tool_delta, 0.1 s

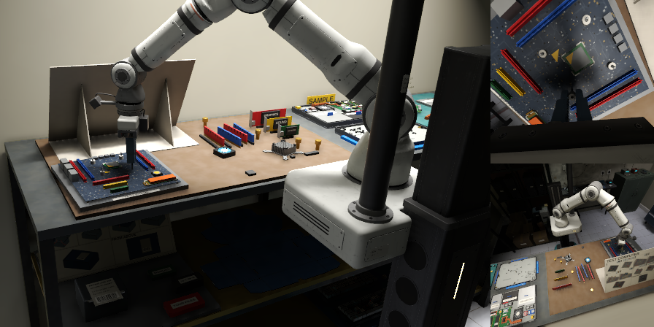R -270 512 1207, 0 100 0, -6 0 100, 11. Base. Camera 1430, 2 39 92, 100 -6 0

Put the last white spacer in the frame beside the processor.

R500499508500500500497 B500500500
